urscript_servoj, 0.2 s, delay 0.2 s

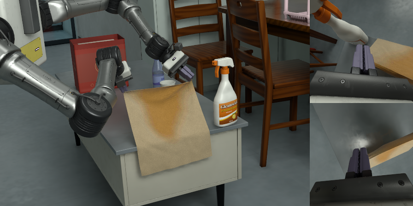R joints 53 9 -77 114 -131 73 -16, 359 156 203, 9 60 -79, 92 26 30, 2. L joints 98 53 -128 106 18 -26 -133, 603 266 202, 73 -29 -62, -65 -59 -48, 2. Torso joints 61. Base. Camera 703 -1496 714, -13 94 -33, 99 11 -7
servoj([0.9281, 0.1550, -1.3365, 1.9868, -2.2816, 1.2663, -0.2783]) # right
rq_move(251) # right
servoj([1.7117, 0.9213, -2.2409, 1.8524, 0.3209, -0.4539, -2.3171]) # left
rq_move(250) # left
set_torso([0.061])
set_base([0.000, 0.000, 0.0000])

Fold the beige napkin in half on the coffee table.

servoj([0.9119, -0.0471, -1.3984, 1.8854, -2.3855, 1.3023, -0.1809]) # right
rq_move(243) # right
servoj([1.7957, 1.1190, -2.3461, 1.9128, 0.3012, -0.3432, -2.4075]) # left
rq_move(243) # left
set_base([0.000, 0.000, 0.0001])
